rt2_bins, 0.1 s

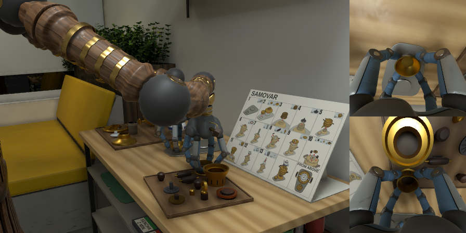R 605 -244 37, 0 0 -100, -58 82 0, 52, tips 0 -36 178, 36 1 178, 0 36 178, -36 0 178. L 641 19 35, 4 4 -100, -82 57 -1, 66, tips 0 43 178, 43 0 178, 0 -43 178, -43 0 179. Base. Camera 38 -1150 451, 44 87 -22, 89 -46 -4

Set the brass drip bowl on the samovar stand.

0 128 128 128 128 128 128 207 128 128 128 128 128 128 128 128 128 128 128 128 128 128 128 128 128 128 160 128 131 128 131 128 128 128 125 128 125 128 128 128 128 128
